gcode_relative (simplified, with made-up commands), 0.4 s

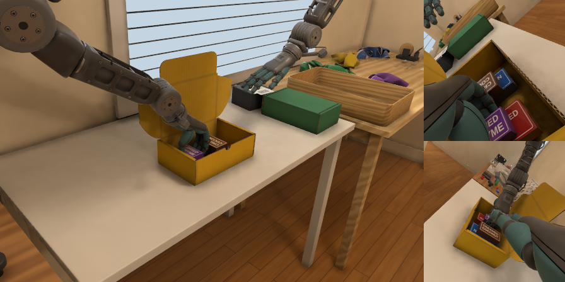R 76 -266 894, 9 13 -99, 23 96 15, 29, tips 56 104 74, 27 143 97, 4 153 102, -18 145 98. L 136 34 779, 9 -1 -100, 8 100 0, 55, tips 15 -12 124, 21 -84 125, 3 -80 125, -13 -81 122. Base. Camera -450 680 1271, 56 -69 -46, -77 -64 4

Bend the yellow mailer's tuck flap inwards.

T1 G91 G1 X3.4 Y11.5 Z21.6 A2.9 B-3.6 C-3.9 S29.6
T1 M100 (thumb) -0.9 0.1 -0.1
T2 G91 G1 X0.0 Y-0.3 Z24.4 A0.0 B0.0 C0.0 S53.1
T2 M100 (index) 0.0 3.0 0.1
